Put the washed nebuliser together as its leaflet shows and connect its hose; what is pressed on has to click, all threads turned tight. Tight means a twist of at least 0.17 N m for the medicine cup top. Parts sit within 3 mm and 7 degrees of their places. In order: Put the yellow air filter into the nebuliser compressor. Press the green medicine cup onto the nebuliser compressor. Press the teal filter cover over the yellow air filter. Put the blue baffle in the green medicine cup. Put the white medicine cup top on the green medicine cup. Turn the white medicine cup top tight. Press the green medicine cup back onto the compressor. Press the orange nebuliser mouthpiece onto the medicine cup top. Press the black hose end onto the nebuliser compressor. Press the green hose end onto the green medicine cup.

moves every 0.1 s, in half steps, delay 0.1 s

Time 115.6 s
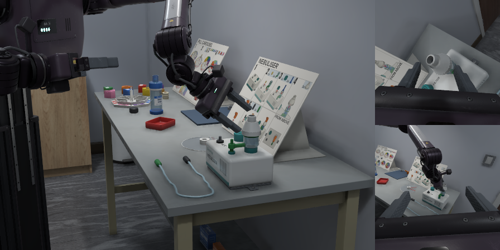C515 R456536509570507571570474433110e333502489 L538583568581558509468557424065e491500618

L482528500438464462500e438514404
L484530499430464464493e431522409
L487530502435470474500e444534439
L492522502449478483500e465532466
L498516505471488492500e484522486
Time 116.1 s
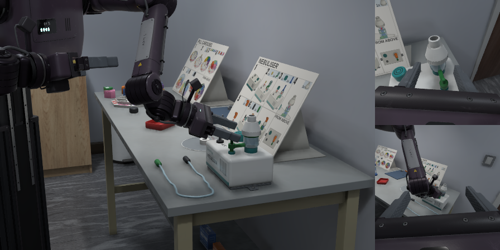C515 R455536509570507571570474433110e333502489 L534591567593535511508508401065e477506599

L500504504490496498500
hold
hold
hold
hold
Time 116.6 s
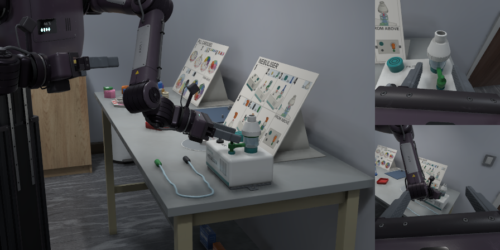C515 R456536509570507571570474433110e333502489 L534592567593534511512500401058e476507598

hold
L514506506500504500500e510508511
L529512508500506500500e520514521
L539514510500506500500e526516529
L540512509e523516528
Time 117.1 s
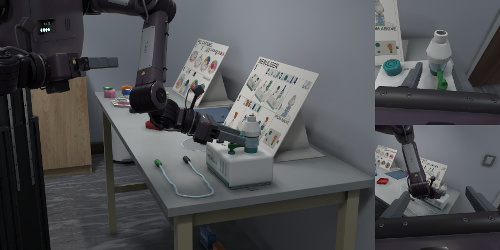C515 R455536509570507571570474433110e333502489 L539595568594534508509500400058e480509603

L535510507e514516520
L524508503e508512512
L514502502e506506508
hold
hold
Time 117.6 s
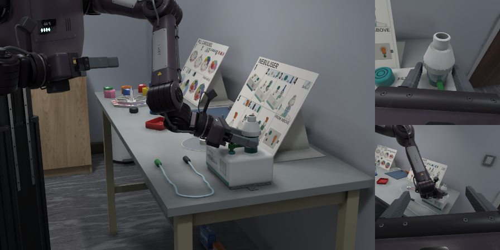C515 R455536509570507571570474433110e333502489 L546597569594534508508500400058e483511606

L497498504500502500475
hold
L499498503
hold
hold
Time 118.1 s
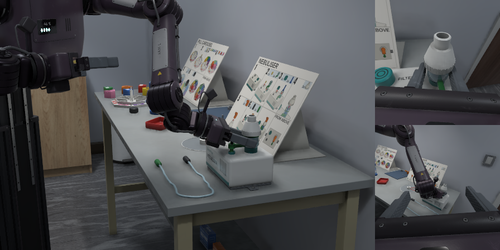C515 R455536509570507571570474433110e333502489 L545597569594534507507501400041e483511606

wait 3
L499500503498500501490
Le502510504
L497506504e501516506
L497510504e502520508
L499518503e498524505
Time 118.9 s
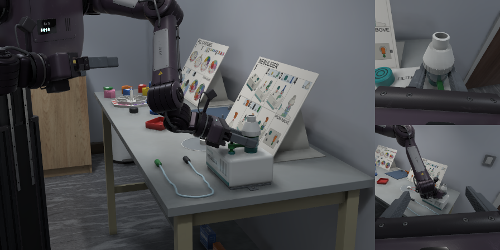C515 R455535509570507571570474433110e333502489 L545597569594534507507500400041e484512608

L499524503e498524505
L498514505499500503500e506514512
L498504505e512508519
L497502504e509504513
L497500504
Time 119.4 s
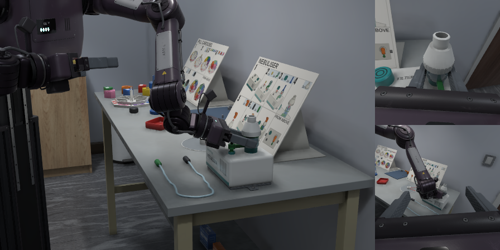C515 R456536509570507571570474433110e333502489 L545597568594533507507500400041e486515611

hold
hold
L498500505499500503519
hold
hold
hold
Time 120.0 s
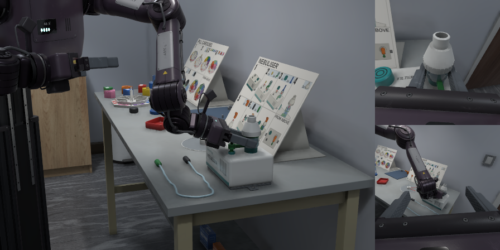C515 R455536509570507571570474433110e333501489 L545597569594533507508501400043e486515611

hold
hold
L498498501
hold
hold
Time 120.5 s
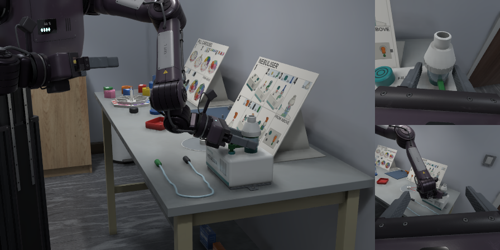C515 R456536509570507571570474433110e333501489 L545597569594534507507500400060e486515611

hold
L481490503e502504504
L462480499e501504502
L448472499498500501500e478468462
L448466508499500503500e461424432
L465460547500500504500e480412465
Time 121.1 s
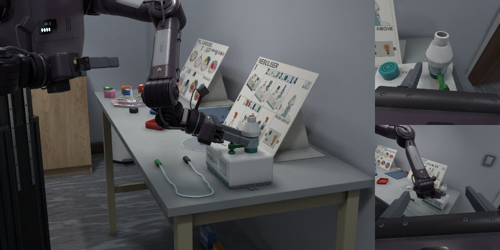C515 R456536509570507571570474433110e333501489 L537593568593535506507499400060e482507605

L479462587502498508500e512420514
L492470607501498511500e529430544
L498478611501500511490e535442561
L502484611501500511500e543458579
L502486609501500511500e545468598
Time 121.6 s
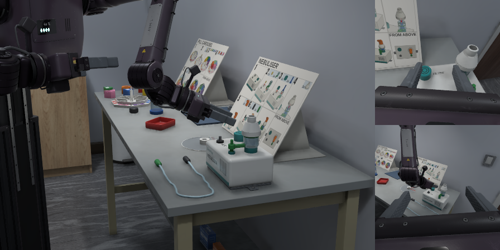C515 R456536509570507571570474433110e333502489 L533585592590543506506501400060e490489618

L501488607499502512500e543474620
L502490605499502512500e538482645
L503494595500500509500e525492647
L505496585500500509500e508500653
L504496574499502507500e491506664
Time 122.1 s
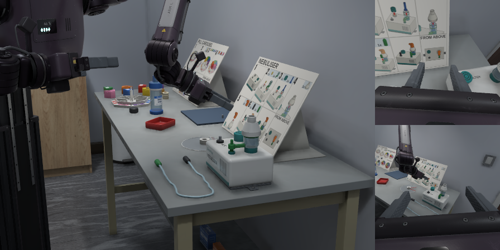C515 R456536509570507571570474433110e333502489 L533583619585552505505501400050e498484656

L502496557498502505500e477514653
L500498545500502504500e464524637
L500500540500502504500e447536639
L499500538500502504500e426550641
L500498540500502504500e411560630
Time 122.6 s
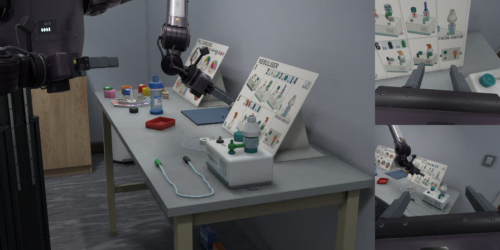C515 R456536509570507571570474433110e333502489 L534582633583556504504501400050e485493697

L503496550500502504500e398564612
L504496556500502504500
L506498560498502505500
L506500569499504507500e401536552
L507502589500504509500e404514540
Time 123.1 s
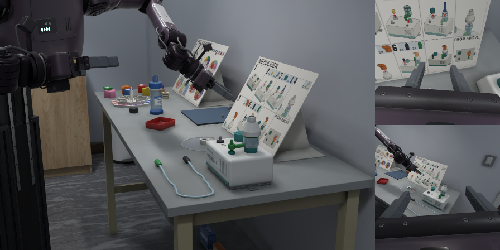C515 R455535510570507571570474433110e333502489 L536582648580561503504501400050e456508721

L508504604501502511500e416490534
L510502607500502509500e426484522
L510504607500502509500e430492517
L510506605499502512500e443500511
L512508604499502512500e458500506
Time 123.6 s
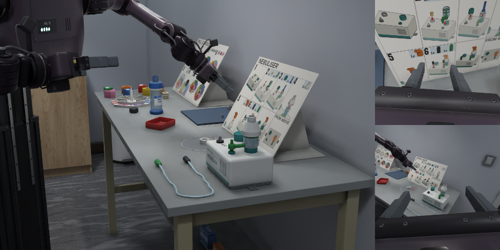C515 R455535509570507571570474433110e333502489 L539583676574568502501501400050e434507727

L512510604499502512500e471498504
L512512604501502511500e483496502
L512514604501502511500e494496501
L514516603498502510500e506496499
L513520601498502510500e517496498
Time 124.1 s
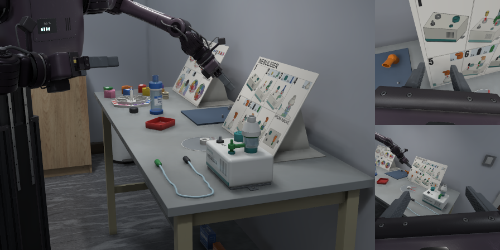C515 R456535509570507571570474433110e333502489 L542586705566575500499501400050e430506727

L515526600501502511500e528498497
L518532598501502511500e540500495
L520542593501502511500
L521552586501500511500
L518554567500500509500
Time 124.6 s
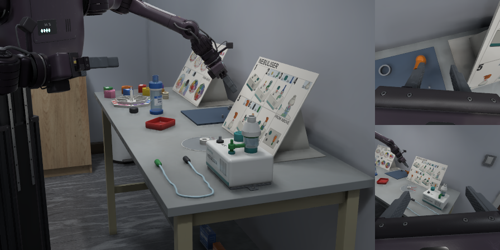C515 R456535510570507571570474433110e333502489 L548596732558582498496500400050e443505725

L515548544501500506500
L509532522502500504500
L502512508
L496500500500500500500
hold
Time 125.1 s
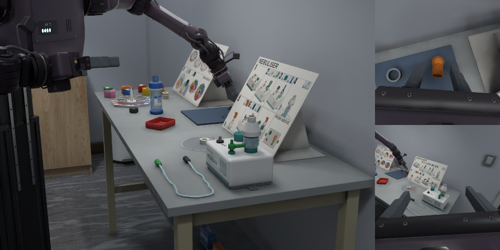C515 R456536510570507571570474433110e333502489 L551606740554584498496500400050e452506722

hold
L498498501
L500500500
L506514499e526498489
L515530499e551494476
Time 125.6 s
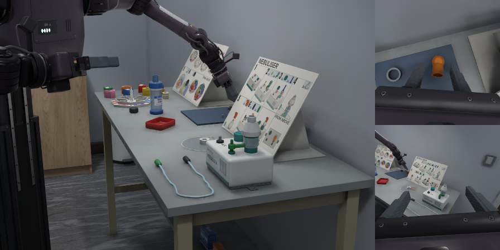C515 R456535510570507571570474433110e333502489 L551606740554584498496500400050e454505722

L521544498
L521552496502500499500
L514544497e559520457
L504532498e529524474
L496516500e512516489
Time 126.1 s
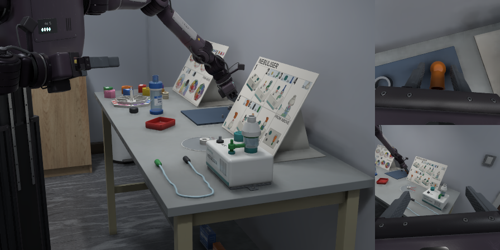C515 R456536509570507571570474433110e333502489 L556619740553584498496500400050e470508712

hold
hold
L499498498500500500473
L499498498
hold
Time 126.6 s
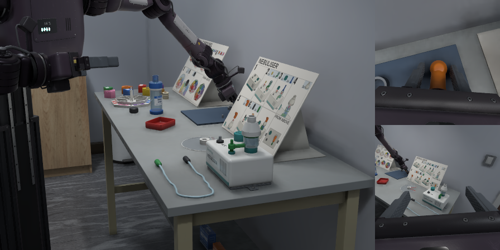C515 R456536510570507571570474433110e333502489 L557620739554584498496500400050e471509711

hold
hold
hold
hold
hold
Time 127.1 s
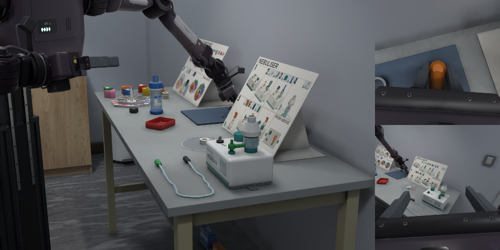C515 R456535510570507571570474433110e333502489 L556620739554584498496500400031e471509712

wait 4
L496496496
hold
L498496496
hold
hold
L491480500
L479462495
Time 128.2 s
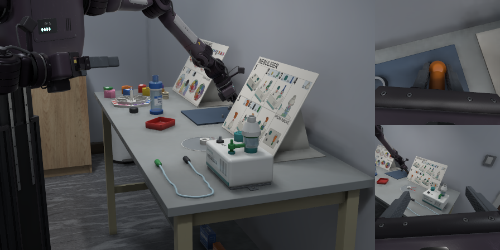C515 R456536510570507571570474433110e333502489 L556620739554584498496500400031e469507713

L452458475500496500500e427466551
Re499504498 L430460455e413464549
L431458434500496500500
L442460417498494501500
L454462405498494501500
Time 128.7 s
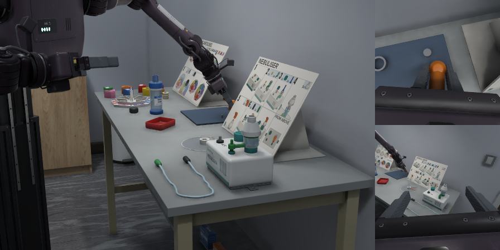C515 R455535510570507571570474433110e333502489 L542608728554584500499501400031e447498724

L459466402498494501500
L464468402500494500500e474494506
L468468402500494500500e482504505
L473468399498496501500
L475468398498496501500
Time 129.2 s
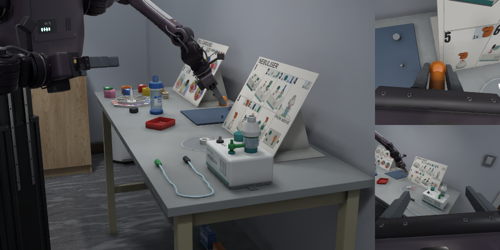C515 R456535509570507571570474433110e333502489 L533599700554584503505500400031e440496726

L477470397500494500500
L482470397500494500500
L483470396500494500500
L483470396501494502500
L486472397501494502500
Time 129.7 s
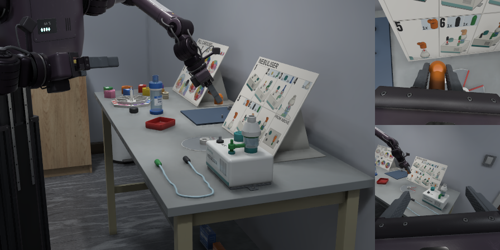C515 R456536509570507571570474433110e333502489 L527591672553584506510500401031e451499723

L490472395500494500500
L491472395500494500500
L492472396500494500500e610518422
L492472396500494500500e608508403
L497472396500494500500e603490389
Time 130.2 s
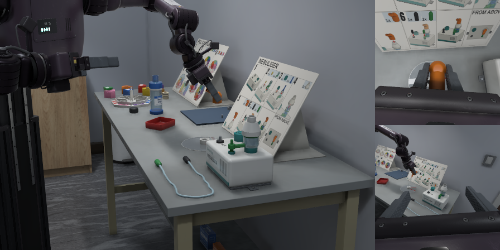C515 R456536509570507571570474433110e333502489 L525583643553584508515500401031e479504705

L496476394501494502500e594464372
L498474395500492500500e576434363
L501472396500492500500e556426357
L504474397500494500500e533430362
L506476396500496500500e515436367
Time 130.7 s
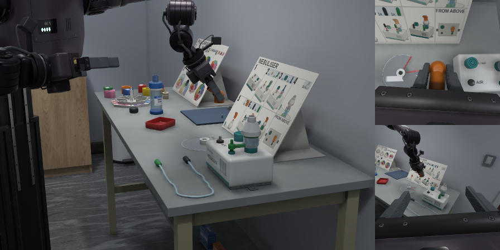C515 R456536509570507571570474433110e333502489 L526576613552585512521500402031e497488669

L510476396500496500500e499438370
L515478396498494501500e485444373
L522480397497494499500e478464381
L532482399499496498500e478490395
L540486406500496500500
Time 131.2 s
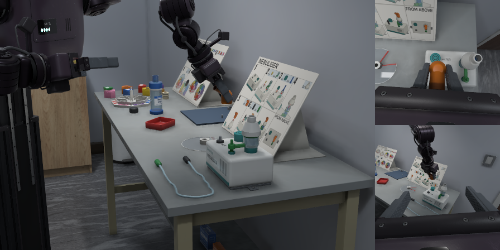C515 R455536509570507571570474433110e333501489 L531571584552584515527500404031e493476635

L553496424500496500500
L561506444499496498500
L545518473
L520524495
L504516504
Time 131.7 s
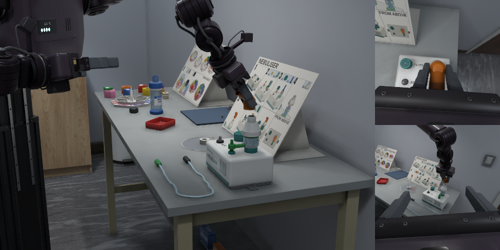C515 R456536509570507571570474433110e333501489 L544573567551584517530501405031e490483621

hold
hold
L499500503
hold
L501500506498498501500
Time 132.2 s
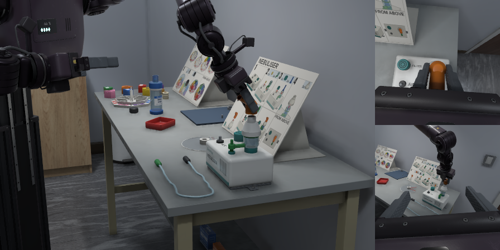C515 R455536509570507571570474433110e333501489 L544574568552584516530500405031e491484621

L502500508
L499502507499500503500
L498504505
L500512504
L499520503
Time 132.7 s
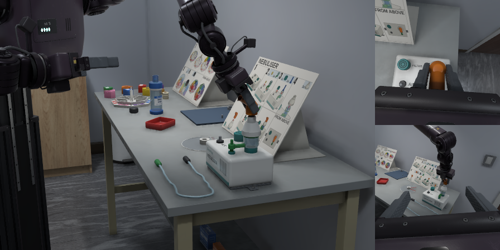C515 R456536509570507571570474433110e333501489 L544575568550585516530500405031e491485621

L499522503
L499522503
L498526501
L498526501498500501500
L499516503
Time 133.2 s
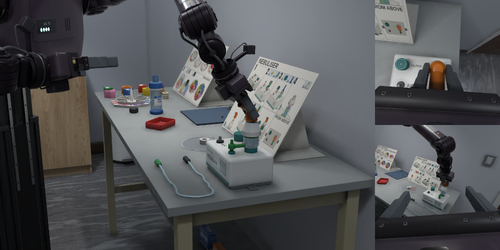C515 R455535509570507571570474433110e333502489 L544580569551584517531500405031e491488620

L498500501
L498498501
hold
hold
hold
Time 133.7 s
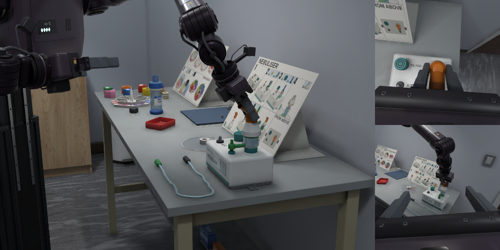C515 R456536509570507571570474433110e333502489 L544580569551585517531500405031e491488621

L498498501498500501515
hold
hold
hold
hold
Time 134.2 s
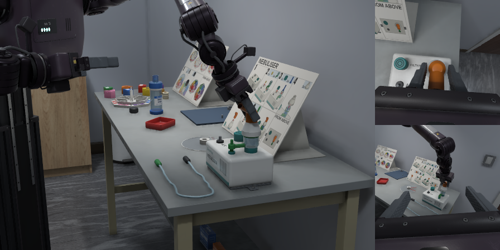C515 R456536509570507571570474433110e333501489 L544580568550585516531500405046e491488621

hold
hold
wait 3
L499500507
L500500509
hold
